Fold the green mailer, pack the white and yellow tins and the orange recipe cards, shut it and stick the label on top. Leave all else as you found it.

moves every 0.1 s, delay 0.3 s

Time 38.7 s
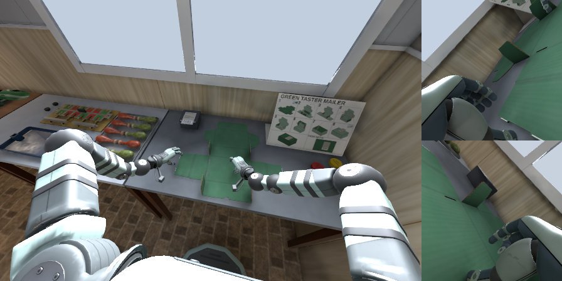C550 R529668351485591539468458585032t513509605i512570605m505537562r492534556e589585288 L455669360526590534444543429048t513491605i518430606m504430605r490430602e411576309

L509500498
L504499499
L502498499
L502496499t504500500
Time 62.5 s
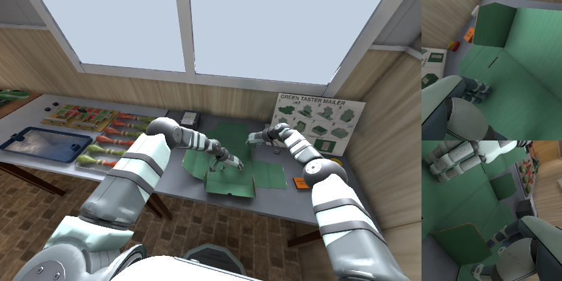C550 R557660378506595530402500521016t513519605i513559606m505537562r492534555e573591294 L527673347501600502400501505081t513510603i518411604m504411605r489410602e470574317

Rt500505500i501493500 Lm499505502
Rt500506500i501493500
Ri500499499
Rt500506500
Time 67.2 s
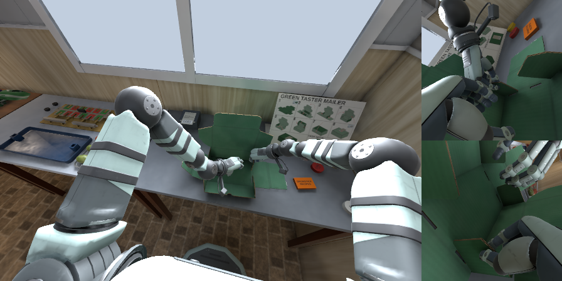C550 R555659352504597524402499520000t513539602i513547605m506538552r492536547e585563289 L527650333519595524419529449044t513487605i518432605m503430605r490430603e462550313

L505494486505485492500e484545514
L505494486505486492500e471572516
L504495487505486493500e469590507
L504496488506485493500e483583495
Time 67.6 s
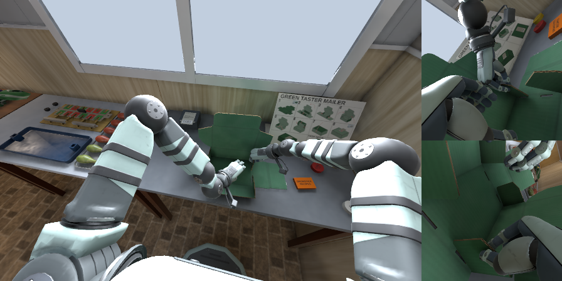C550 R555659352504597524402499520000t513539602i513548605m506538552r492536547e584564289 L530647326523590537439543433048t513491604i518431605m503430605r490430603e461562317

L508504483506485494500e507562488
L515513476505486494500
Rt506528482i509465475 L520524473503490496500
L522535475502496498500
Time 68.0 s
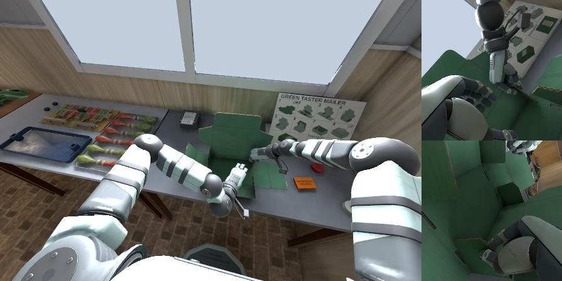C550 R555659352505597524402500520000t514539602i513547605m506538552r492536547e585563289 L533647321522584549460554426048t513491604i518430605m503430605r490430603e454597316

L516536488
L508530506
L503513517
L501492521
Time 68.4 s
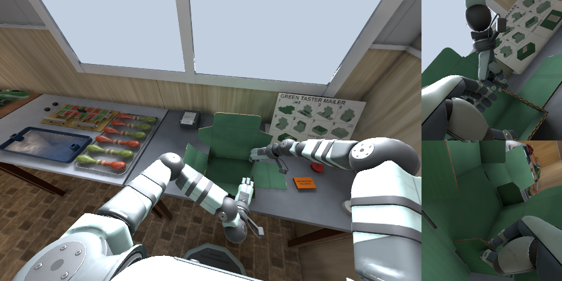C550 R555659352504597524402499520000t513539603i514547605m506538552r492536547e584563289 L540658312521582554469558424048t513491604i518430605m503430605r490430603e467606311

L501481521t500498500
L501479522
L502483525t499496500
L503487527
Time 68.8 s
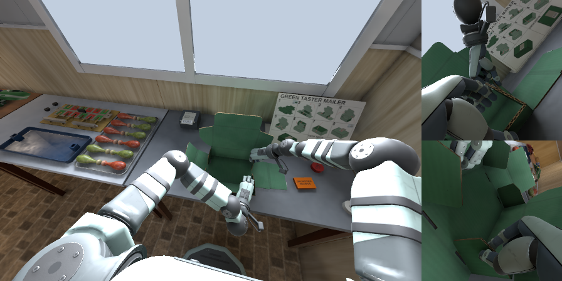C550 R555659352504597524402499520000t514538603i514547605m506538552r492536547e584564289 L542661319521582554469558424050t513493604i518430605m503430605r490430603e471602311

L501491520t499493500
L500495510t500490500
Lt500489500
Lt500488500
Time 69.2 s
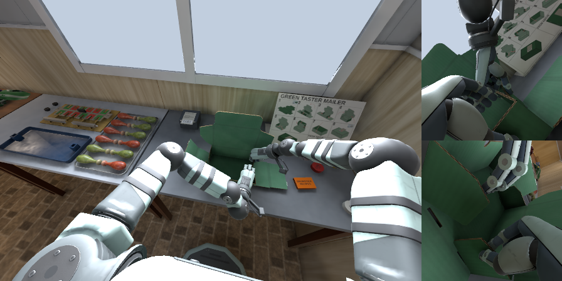C550 R555659353505597525402499521000t514538603i514547605m506538552r492536547e585564289 L543654330521582553469557424054t513497604i518430605m503430605r490430603e468595314

Lt500488500
Lt500488500
Lt500488500
Lt500488500
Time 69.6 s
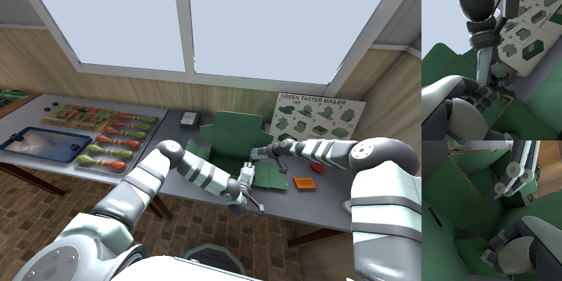C550 R555659353505597525402499521000t514538603i514547605m506538552r492536547e585563289 L543654330521582553469557424051t512494604i518430605m503430605r490430603e468594314

hold
hold
Lt501491499
hold
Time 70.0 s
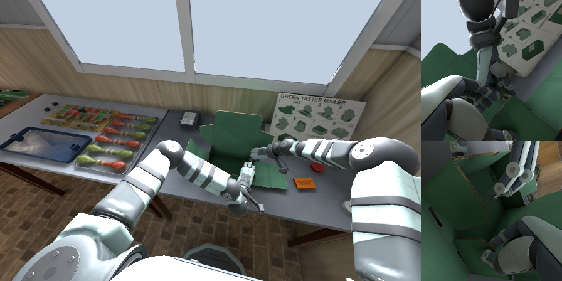C550 R555659353505597525402499521000t513538603i514547605m506538552r492536547e585563289 L543654330521582553469557424048t512491605i518430605m503430605r490430603e468594314

L500500500
L502503501
L504506502t501493500
L504507502t501494500
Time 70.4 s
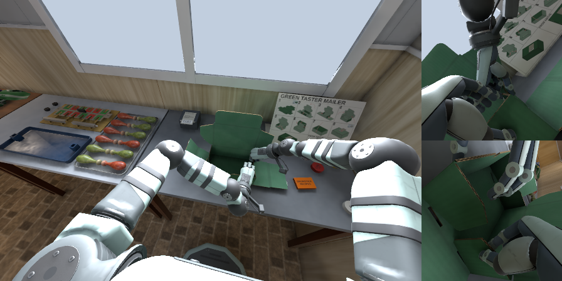C550 R555659353505597525402499521000t513538603i514547605m506538552r492536547e585563289 L543654330521582553469557424046t512489604i518430605m503430605r490430603e468594314

L504507503t502495500
L503504502
hold
L499500500t501495500
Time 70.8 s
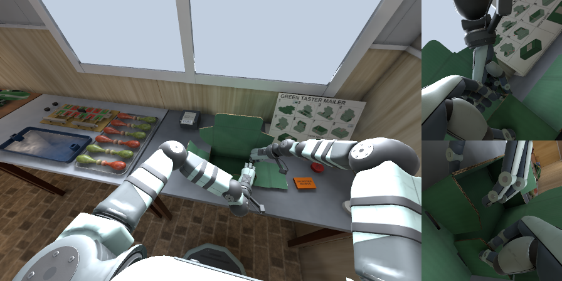C550 R555660352505597524402500521000t514538603i514547605m506538552r492536547e585564289 L545657331521582553469557424046t512489605i518430605m503430605r490430603e470594314

hold
Lt501496500i500499500m500499500r500499500
R498499496504500499500 Lt501499500i500495500m500495500r500495500
R498499495509500497500 Lt501500500
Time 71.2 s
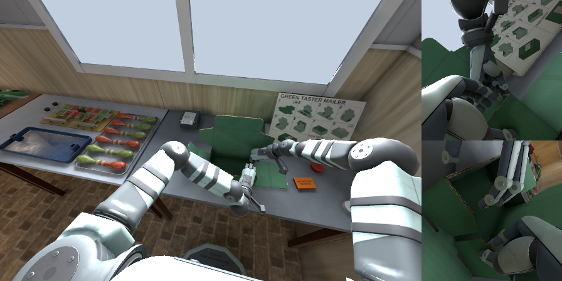C550 R555660352505597524402500521000t514538603i514547605m506538552r492536547e585564289 L546658331521582553469557424048t513491605i518430605m503430605r490430603e472594313

R498499495512500497500t505528482i509465474 Lt501500500m500497500
R498499496512500497500 Lt500499500i500499500
R499499496512500497500 Lt500499500
R499500496512500497500 Lt500499500
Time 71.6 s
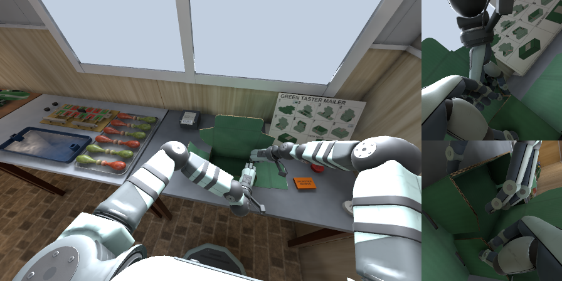C550 R555660352507594533402500521000t514538603i514547605m506538552r492536547e585562288 L546658331521582553469557424055t513493605i518426605m503426605r490426603e472594313

R499500496512501497500
R499500496512501497500 Lt499498500
R499500496512500497500 Lt499498500
R499500496512500497500
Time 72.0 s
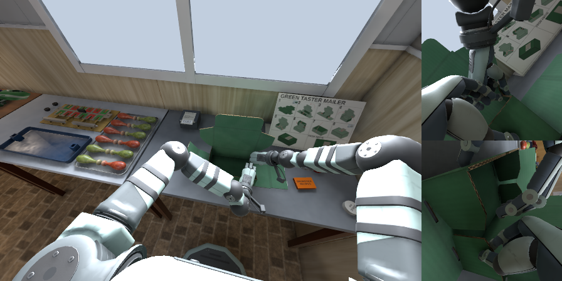C550 R555660353511586550402500521000t514538603i514546605m506538552r492536547e586561288 L546658331521582553469557424057t513495604i518426605m503426605r490425603e472594313

R499501496513500497500 Lm500496500
R498501495513500497500 Lm500494500
R498502494513500497500 Lm500491500
R497502493513500497500e507516499 Lt499497501m500489500
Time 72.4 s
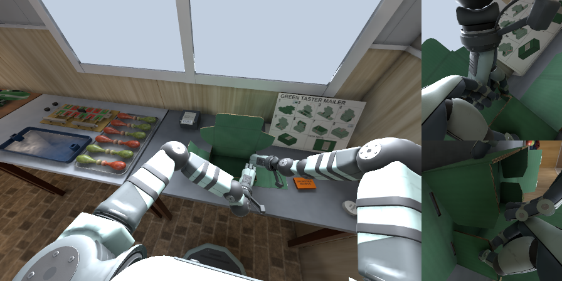C550 R555659353515575565402500522000t514538603i514546605m506538552r492536547e587562287 L546658331521582553469557424055t513496604i518426605m503431605r490425603e472594313

R497503493513500496500 Lm500486500
R496504493513500496500 Lm501485501
R495505492514500496500t504532478i508467477 Li500496499m501483500
R494504492514500495500 L501495504t500496500i500493500m502482500
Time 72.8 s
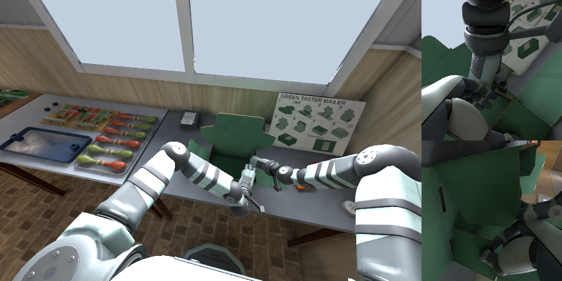C550 R556659354517561577403499523000t514538603i514546605m506538552r492536547e589567287 L545659330521582553469557424053t513497604i518429606m503434605r490425603e472595313

R494502492514500496500 Li500489500m502484499
R494503491514500496500 L501495502i501487500m503484500
R494505490509500496500 L496491494i501485499
L489485487500502500500i501484498m504484499
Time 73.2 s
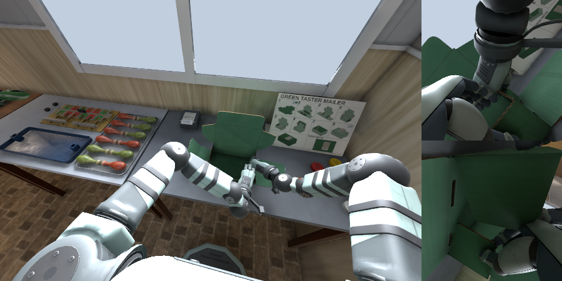C550 R556659354520545587403499523000t514538603i514546605m506538552r492536547e590574287 L545659330521582553469557424052t513496605i517434605m502429605r490425603e472595313

L478477490498508501500i501483498m504489499
L469472496496514503500t499500500i501492499m502496499
Rt504530480 L469473499496515503500t500501500i500504501m499508501
R500504497503500498500 L474478499496513503500t500502500i500508501m498512501
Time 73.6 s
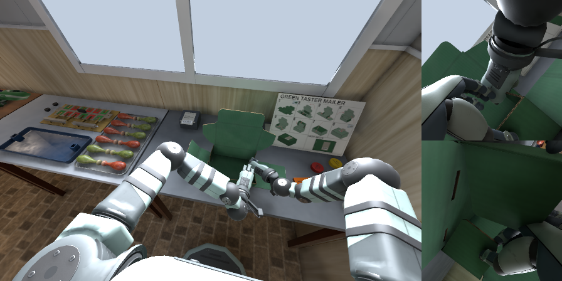C550 R555659353520539590403499522000t514539602i514547605m506538552r492536547e590579288 L541655327522582553468557425062t513494605i518422605m505415605r490425603e468596314

L477482499496511503500m498511501e513417488
R502503496 L480487500496509503500e527424476
L481490504497507503500e539437467
L481492506498506503500e541457466
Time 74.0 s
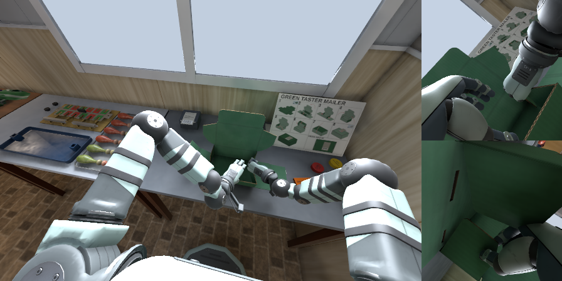C550 R555659353521537590403499523000t514539602i514547605m506538552r492536547e590580287 L530645326529586542450551430059t513494605i518423605m504422605r490425603e461570318

L482491506498506502500e531476473
L479491508497506502500e509490489
L469492515497509503500e476498510
L460494520496512505500e458499516
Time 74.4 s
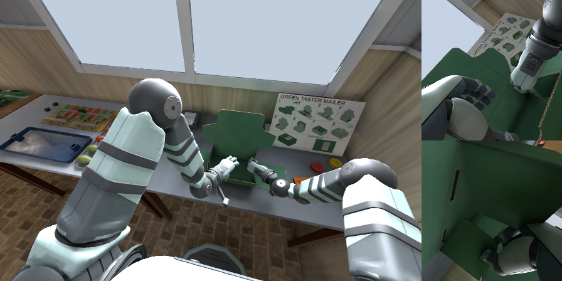C550 R555659353521537590403499523000t514539602i514547605m506538552r492536547e590580288 L521641328529589535441546434057t513495605i518425605m504425606r490425603e475542305

L456497522495513505500e459496511
L455498522495513506500
L457499521495512507500
L456499522495512507500
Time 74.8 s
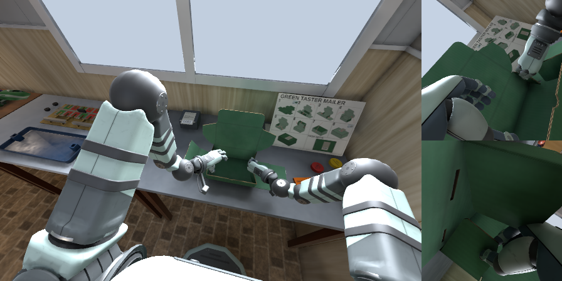C550 R555659353521537590403499523000t514539602i514547605m506538552r492536547e590580288 L507638335527593526429538441057t513495605i518425605m504425606r490425603e470539305

L455499522495512507500
L456501520496511506500
L455504517497509505500
L455508513497507504500
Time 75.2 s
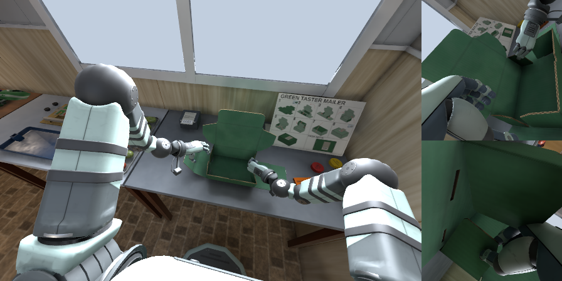C550 R555659353521537590403499523000t514539602i514547605m506538552r492536547e590580288 L484638346521597513414524455057t513495605i518425605m504425606r490425603e453538308

L454512510
L458513507
L476508503500500500500
L493502500
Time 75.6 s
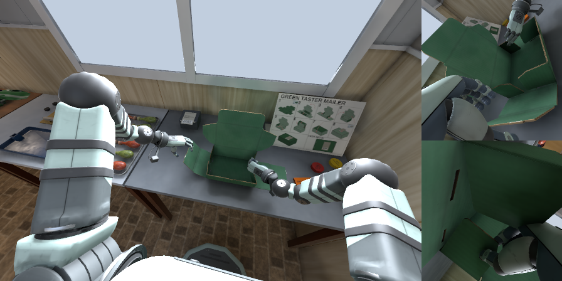C550 R555659353521537590403499523000t514539602i514547605m506538552r492536547e590580288 L464641352516598507409518463057t513495605i518425605m504425606r490425603e441544311

hold
hold
hold
hold
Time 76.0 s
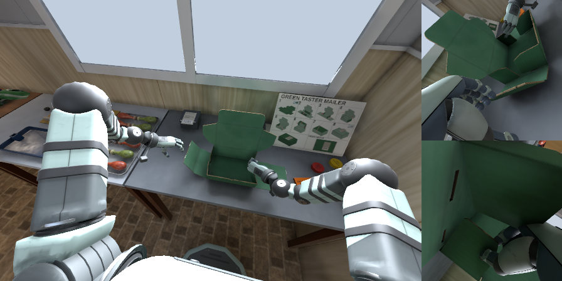C550 R555659353521537591403499523000t514539602i514547605m506538552r492536547e590580287 L458643353516598507409518464057t513495605i518425605m504425606r490425603e436547312

L502499499
L503498499
hold
hold
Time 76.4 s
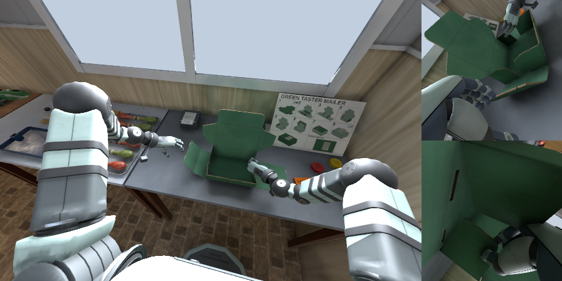C550 R555659353521537591403499523000t514539602i514547605m506538552r492536547e590580288 L458643353516598507409518463057t513495605i518425605m504425606r490425603e436547311

hold
R503504497504500498500
R503504496506500497500
R504505496507500497500
R504505495507500497500
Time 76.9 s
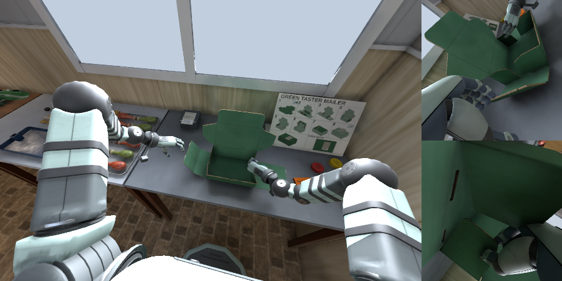C550 R555659353521537591403499523000t514539602i514547605m506538552r492536547e590580288 L458643353516598507409518463057t513495605i518425605m504425606r490425603e437547311

hold
R503506495503500498500
hold
hold
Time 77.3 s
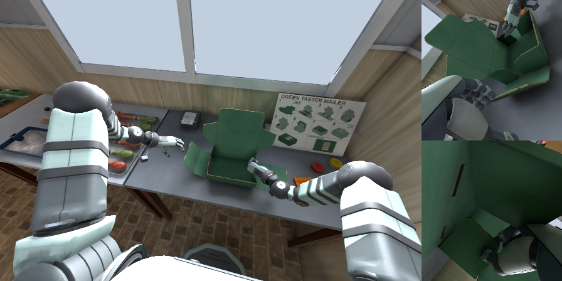C550 R555659353523531592403499524000t514539602i514547605m506538552r492536547e590583287 L458643353516598507409518463057t513495605i518425605m504425606r490425603e437547311

L501522502500502500500
L502543504500504500500
L508542502500504500500
L517526499
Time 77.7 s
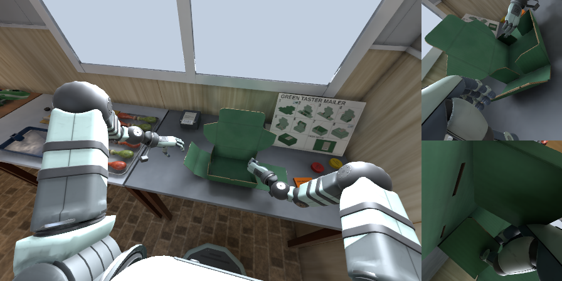C550 R555659353523530592403499525000t513539602i514547605m506538552r492536547e590583288 L458644354516598507408518464057t513495605i518425605m504425606r490425603e436550313

L524504496
L528489494501501500500
L528485495501504498500
L526489496501507495500
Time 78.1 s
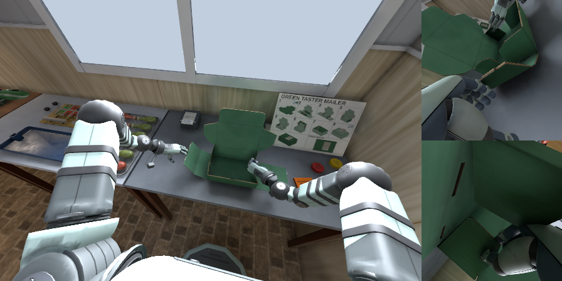C550 R556659353523530593403499524000t513539602i514547605m506538552r492536547e591583287 L462659354517598506407518468057t513495605i518425605m504425606r490425603e437561316

L523492497502511492500
L523494498502514490500
L525495498502514489500
L530494497501514489500
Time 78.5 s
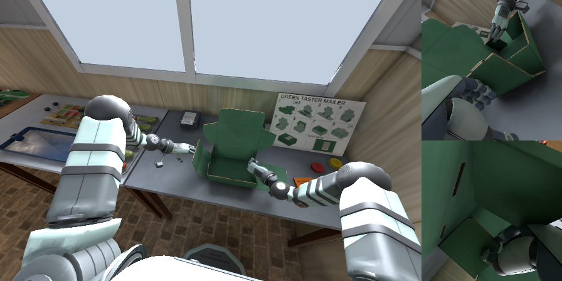C550 R555659353523530593403499525000t513539602i514547605m506538552r492536547e590583288 L473655353520598506406521473057t513495605i518425605m504426606r490425603e442557316

L533495497501515489500e493527503
L533496498500515489500e490531501
L530498498500513492500i500499501
L529502497500511497500
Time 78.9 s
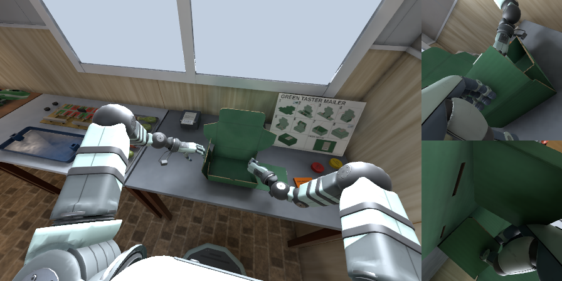C550 R556659353523530593403499524000t513539602i514547605m506538552r492536547e590583287 L485652352537593502407537494056t513495605i518427605m504426606r490425603e442565318

L529509495501507505500i499498500
L524514495502502511500
L513511496502500508500
hold
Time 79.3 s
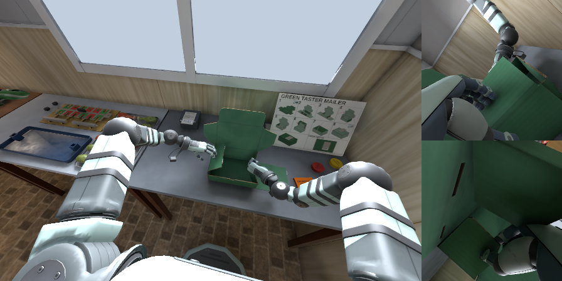C550 R556658353523530593403499525000t513539602i514547605m506538552r492536547e591583287 L499651351547588494413547513056t513495605i518427606m504426606r490425603e442576319

L500501499500500501500i501500500
hold
Lm499500500
Rt505528482i507468479 L502501499500500503500i500502500m500502500r500502500
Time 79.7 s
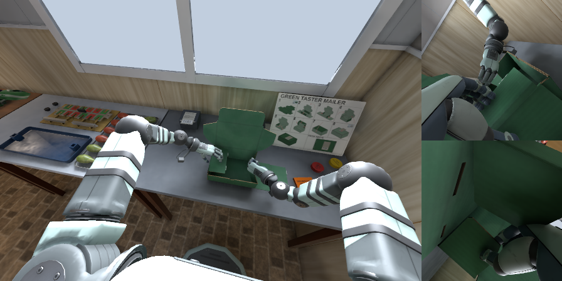C550 R555658353523530593403499524000t513539602i514547605m506538552r492536547e590583288 L504655350538592495409538515057t513495605i517425605m504426605r490425603e448574319

Rt505527483i507469480 L505505497501499510500t500497500i500505500m500505500r500504500
R503506496501499499500t505525484i507470481 L507508496502499515500
R503505496t504525485i506471482 L506509497503499517500i500505500m500505500r500504500
R503505496501500498500t504524486i506471483 L503510499503500517500t500497500i500505500m500499500r500505500
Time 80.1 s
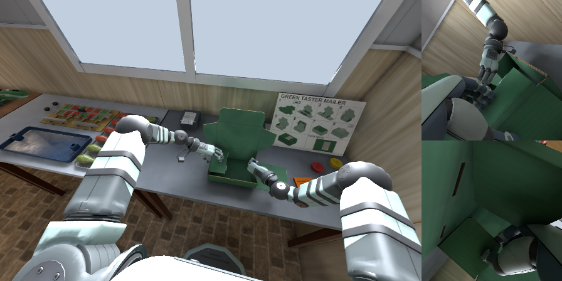C550 R555658353523530593403499524000t513539602i514547605m506538552r492536547e590583288 L504655350536593494408536515057t513495605i518426605m503425605r490425603e450573319

R502505496501500498500i506472483 L500512499502500516500t500499500i500501500m500500501r500506500
R501505496 L498514500502500514500t500494500i500502500m500502501
R501505496500500499500i506472484 L498512501501500508500t500494500i500503500m500504500
Rt504523487 L496509500501500504500t500494499i500504499m500504499
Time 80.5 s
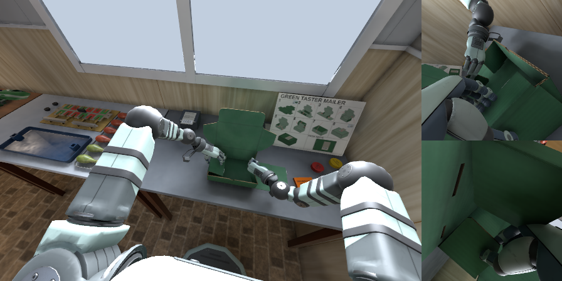C550 R555658353523531592403499525000t513539602i514547605m506538552r492536547e590582288 L505659349514599499402514515050t513493605i518432605m503429605r490430603e461565318

R502504496 L494509500t500494499i500505499m500504499r500502500
R502504496500499499500 L493510501
R501504496 L490511504t500496500
R501504496500500499500 L487512507499499502500i499504500r500501500
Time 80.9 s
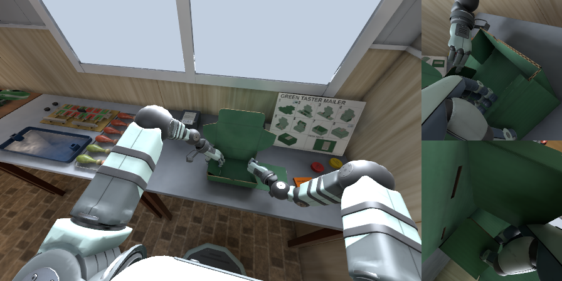C550 R555659353523532592403499525000t513539602i513547605m506538552r492536547e590582288 L504663350501600501401501516044t513489605i518433605m503431605r490434602e466564317

R500504496 L488515506
R500504496499500499500 L490518504r500501500
L491520503
R500504497 L491522503r500501500
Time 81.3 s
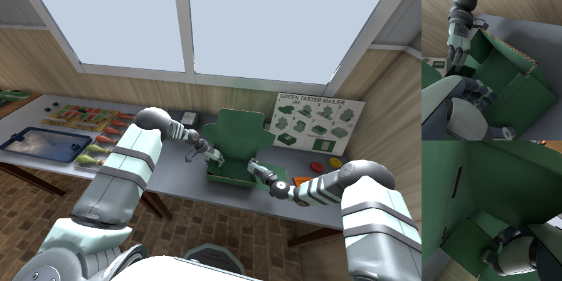C549 R555659353523533591403499525000t513539602i513547605m506538552r492536547e589581289 L503664351502600501401502517044t513487604i518432605m504429605r490432602e464566318

L490521502r499501500
L489521502r499501500
hold
L489519501499498503500
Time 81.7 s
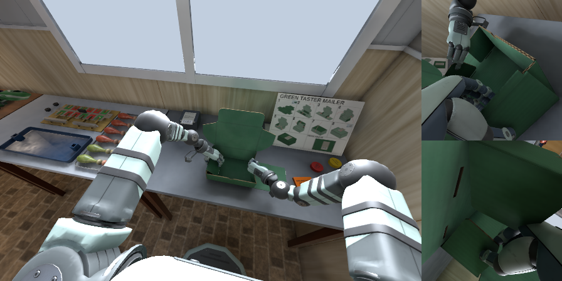C549 R555659353523534591403499525000t513538602i513547605m506538552r492536547e590581289 L503665353504600501402504517046t513488605i518430604m504428604r490430602e463569319

L488518501498498498500
L488517502496498492500
L488515502496498489500r500501500
L488513502497498489500
